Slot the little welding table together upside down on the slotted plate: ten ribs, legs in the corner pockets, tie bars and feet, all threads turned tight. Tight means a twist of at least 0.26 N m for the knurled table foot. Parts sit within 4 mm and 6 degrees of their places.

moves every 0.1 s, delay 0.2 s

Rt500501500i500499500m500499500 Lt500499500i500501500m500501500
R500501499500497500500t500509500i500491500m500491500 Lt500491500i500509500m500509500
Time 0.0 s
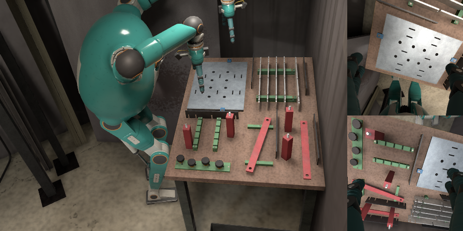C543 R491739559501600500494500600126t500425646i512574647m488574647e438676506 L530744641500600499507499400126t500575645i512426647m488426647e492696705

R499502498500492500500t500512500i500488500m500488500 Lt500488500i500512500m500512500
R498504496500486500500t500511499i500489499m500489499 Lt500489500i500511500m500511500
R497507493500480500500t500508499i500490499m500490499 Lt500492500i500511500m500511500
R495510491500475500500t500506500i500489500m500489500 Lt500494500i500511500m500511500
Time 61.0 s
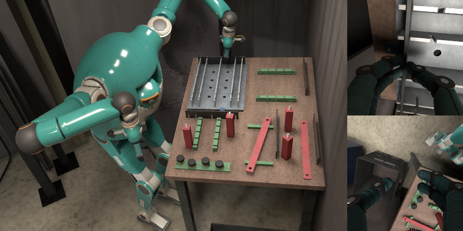C543 R433747475501600499480501598039t500471646i512527647m488527647e361696455 L527796661491599511482509402000t500507645i512492646m488492646e486696694

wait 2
L500500500
L500501500t500474484i500521489m500524486
Lt500489494i500509496m500510495
L500502500t500501500i500499500m500499500
Lt500502500i500498500m500498500
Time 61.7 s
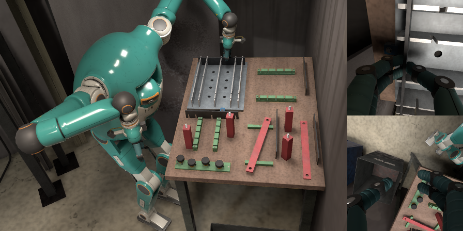C543 R433747475501600499480501598039t500471646i512527647m488527647e361696455 L527797661491599511482509402000t500508645i512492646m488492646e486696694

L500501500t500502500i500497500m500497500
L500500500t500503500i500497500m500497500
L500498500t500505500i500496500m500496500
L500490500t500505500
L500482499500501499500
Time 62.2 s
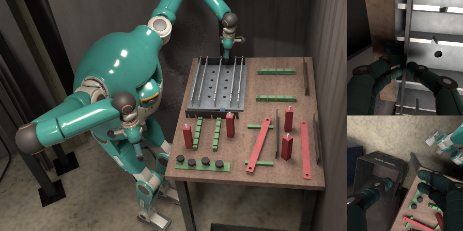C543 R433747475501600499480501598039t500471646i512527647m488527647e361696455 L527797661491599511482509402005t500511645i512489646m488488646e487696694

L501478491500506499500
L502478480500513499500
L505480466500520499500
L506483456499526499500
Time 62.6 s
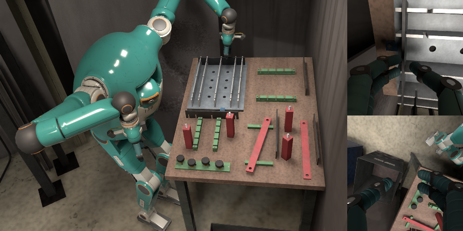C543 R433747475501600499480501598039t500471646i512527647m488527647e361696455 L527791659492599511479509403013t500516645i512486646m488485647e484694695

L507486451499529499500
L508488449498530498500
L509491449498529499500
L509493449498528499500
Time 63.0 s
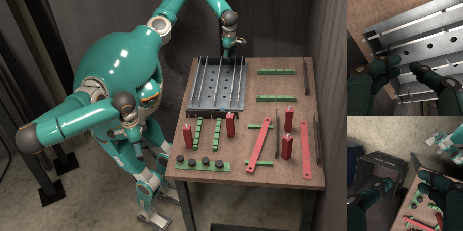C543 R433747475501600499480501598039t500471646i512527647m488527647e361696455 L530782639500599512441510420013t500516645i512486646m488485647e491697692

L510494448498527499500
L511494448498527499500e535509471
L512495450498525499500e533507467
L513495450498524499500e530505466
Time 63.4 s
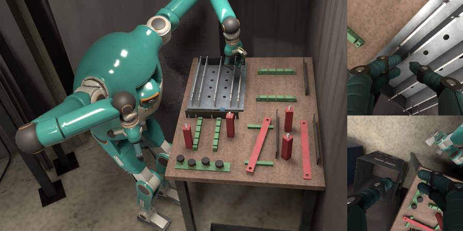C543 R433747475501600499480501598039t500471646i512527647m488527647e361696455 L533779616506600508413509452013t500516645i512486646m488485647e506702682

L513497449498523500500
L514498450498521500500
L515500450498519500500
L515499450498518499500
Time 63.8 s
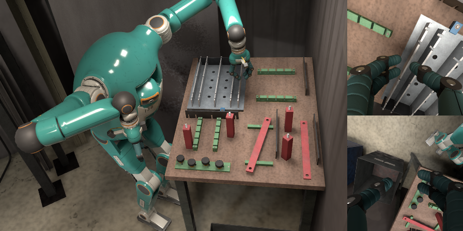C543 R433747475501600499480501598039t500471646i512527647m488527647e361696455 L538777596509600504402509482013t500516645i512486646m488485647e520705667

L516500450499516499500
L517501451499513500500
L518503451499510500500
L519504451499507500500
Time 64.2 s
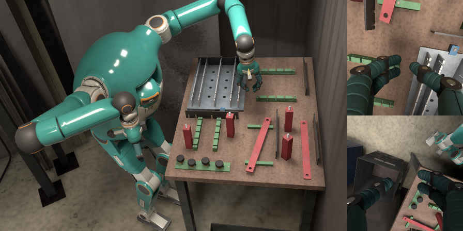C543 R433747475501600499480501598039t500471646i512527647m488527647e361696455 L545777571509600499401509511013t500516645i512486646m488485647e529709648

L519505452
L519507453499501499500e503506450
L520510453
L521513454500500499500
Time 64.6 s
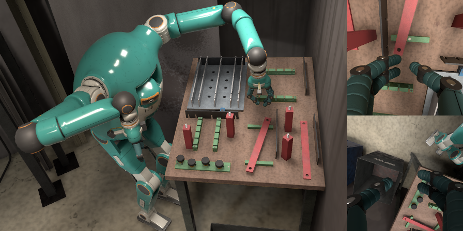C543 R433747475501600499480501598039t500471646i512527647m488527647e361696455 L552778550508600498402508520013t500516645i512486646m488485647e533714627

L519517459
L516522466
L512523478
L507520489
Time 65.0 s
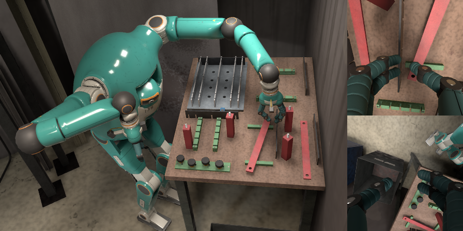C543 R433747475501600499480501598039t500471646i512527647m488527647e361696455 L559783532508600498402509520013t500516645i512486646m488485647e530719604

L503512496
hold
hold
L499503500
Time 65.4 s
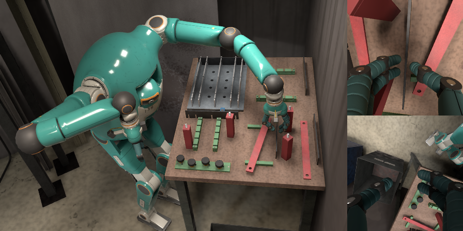C543 R433747475501600499480501598039t500471646i512527647m488527647e361696455 L562791525509600498402509520013t500516645i512486646m488485647e527724595

L499505499
L499506498
L500506497
L500509498
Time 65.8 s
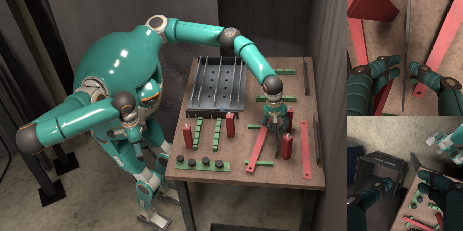C543 R433747475501600499480501598039t500471646i512527647m488527647e361696455 L562793525509600497402510520013t500516645i512486646m488485647e527725595

L500511500
L499511500
L500508500
L500505500
